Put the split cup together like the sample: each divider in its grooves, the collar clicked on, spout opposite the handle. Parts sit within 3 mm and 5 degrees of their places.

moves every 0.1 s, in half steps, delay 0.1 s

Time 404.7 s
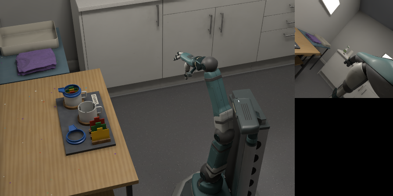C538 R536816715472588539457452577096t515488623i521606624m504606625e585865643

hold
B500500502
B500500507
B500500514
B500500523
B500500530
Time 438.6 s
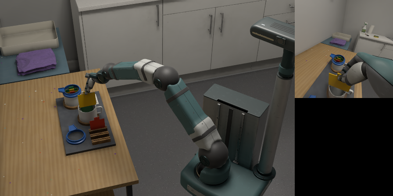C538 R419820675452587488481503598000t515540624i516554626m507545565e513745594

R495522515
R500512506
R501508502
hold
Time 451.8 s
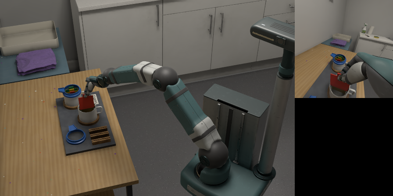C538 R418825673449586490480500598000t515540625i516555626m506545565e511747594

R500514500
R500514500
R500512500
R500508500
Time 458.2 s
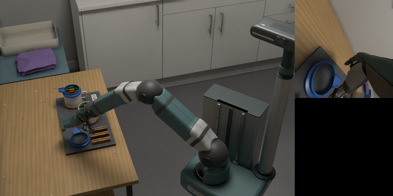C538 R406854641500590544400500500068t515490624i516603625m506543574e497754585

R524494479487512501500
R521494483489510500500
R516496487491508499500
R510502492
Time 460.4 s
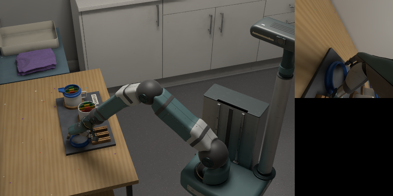C538 R411862637502592539400500505066t515492624i516602625m506543574e496755585

Ri500496500
Rt500504500i500502499
Rt500503501
Rt500507501i500499500m500500498
Rt500511502i500495501m500500497
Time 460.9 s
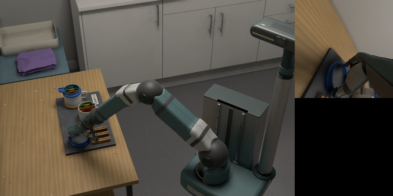C538 R411862637502592539400500505058t515496625i516596627m506543574e496755585

Rm500500497
Ri500495501m500500497
Rm500500497
Rm500500497
Rm500500497
hold
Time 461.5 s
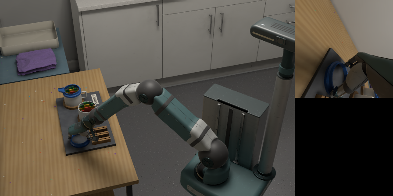C538 R411862637502592539400500505056t515498625i515595627m506544568e496755585

Rm500500497
R500492500
R500476500m500500497
R500452500
R500426500
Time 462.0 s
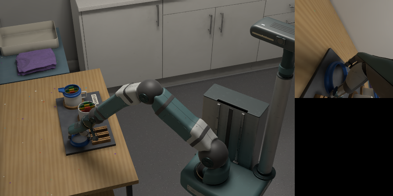C538 R410860637502592539400500505056t515498625i515595627m506544565e497754585

R500408506m500501499
R503398518499502498500
R510410546499508498500
R517438577500512500500
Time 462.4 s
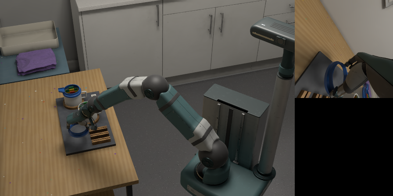C538 R411840639503592539400500506057t515498625i515595627m506545563e504745582

R524470598500516500500
R524488605500516500500
R523498590500514500500
R518500568500510500500
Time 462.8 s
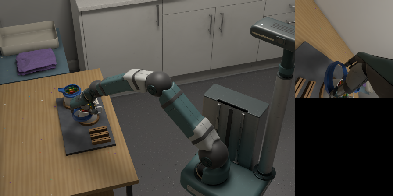C538 R415834655506592538401500515057t515498625i515595627m506545563e505747587

R511500543
hold
R502500506503500501500
hold
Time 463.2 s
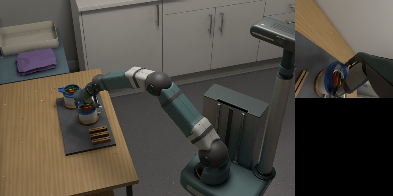C538 R417835665508592538402501520057t515498625i515595627m506545563e505750592

hold
hold
B499500501
B496500503
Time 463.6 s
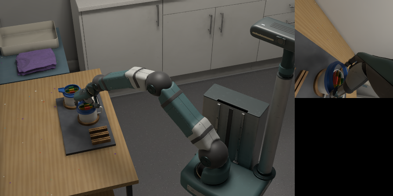C538 R418835665508592538402500520057t515498625i515595627m506545563e505750592

B492500506
B488500510
B483500513
B479500516
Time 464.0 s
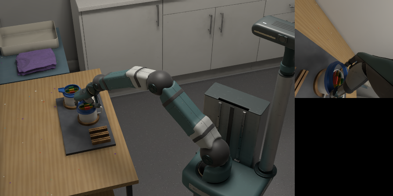C538 R418835665507592539402500518057t515498625i515595627m506545563e507750594

B474500520
R500498500 B471499523
B467499526
B462499528
